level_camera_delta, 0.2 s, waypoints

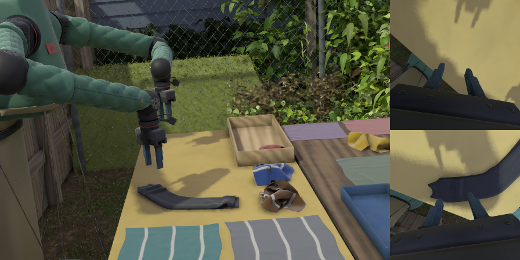R -183 575 1679, 2 100 -3, 66 -3 -75, 54. L -166 535 2141, 0 100 0, 60 0 -80, 45. Base. Camera 679, -2 27 96, 100 8 0

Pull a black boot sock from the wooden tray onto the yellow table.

R485513514500505499500 B500500500
